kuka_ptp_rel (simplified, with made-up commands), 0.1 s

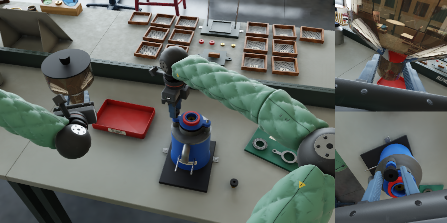R joints 117 31 -112 95 -67 81 153, 810 -88 247, -1 0 -100, 99 -10 -1, 37. L joints 133 36 -121 137 -138 109 -58, 669 181 371, 86 48 -16, 49 -87 0, 47. Torso joints 506. Base. Camera 103 -318 1016, 65 24 -72, 31 -95 -4

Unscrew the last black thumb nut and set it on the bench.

R: PTP_REL {A1 -0.21, A2 0.07, A3 0.28, A4 0.04, A5 -0.18, A6 0.19, A7 -2.08}
R: GRIP(0.0)
L: GRIP(37.4)
